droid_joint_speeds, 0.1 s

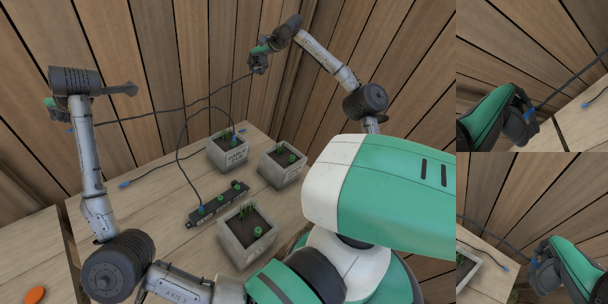R joints 140 35 -100 57 -87 82 -159, 662 -269 376, 4 -5 -100, 100 0 4, 0, tips 18 40 105, 18 60 108, 6 45 62, -10 42 56, -22 42 51. L joints 111 40 -47 67 46 -97 5, 654 364 372, 12 27 -96, -99 -1 -13, 2, tips 18 -34 106, 19 -58 107, 7 -45 62, -10 -43 56, -22 -42 50. Torso joints 183. Base. Camera 104 329 722, 54 -47 -70, -61 -79 5

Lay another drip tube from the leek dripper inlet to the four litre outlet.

[-0.03, -0.02, 0.00, -0.06, 0.00, -0.03, -0.02, 1.00, 0.000, 0.000, 0.000, 0.000, 0.000, 0.000, 0.000, 0.000, 0.000, 0.000, 0.000, 0.000, 0.000, 0.000, 0.000, 0.01, -0.03, -0.02, -0.05, -0.01, 0.02, -0.01, 1.00, 0.000, 0.000, 0.000, 0.000, 0.000, 0.000, 0.000, 0.000, 0.000, 0.000, 0.000, 0.000, 0.000, 0.000, 0.000, 0.000, -0.190, 0.091, 0.00]
